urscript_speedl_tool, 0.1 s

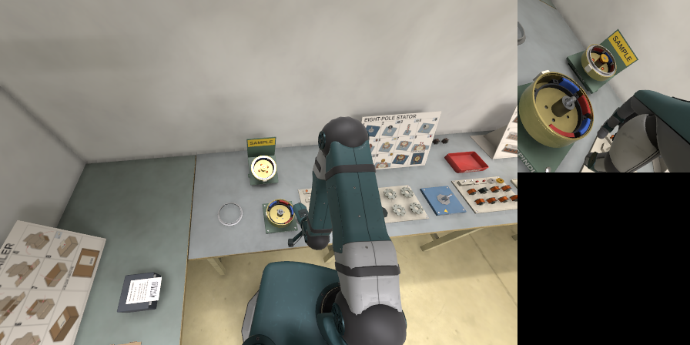R 174 853 365, 13 97 22, -23 -19 96, 13, tips 15 27 124, 16 67 125, 6 43 75. Base. Head 14 55. Camera 1758, 0 82 57, 100 0 0

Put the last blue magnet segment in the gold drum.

speedl(in_tool([-0.086, -0.011, 0.017, -0.11, 0.55, 1.23]), a=5)
rq_move(220)
set_thumb([0.000, 0.000, 0.000])
set_index([0.000, 0.000, 0.000])
set_middle([0.000, 0.000, 0.000])
set_base([0.000, 0.000, 0.00])
set_head([0.00, 0.00])
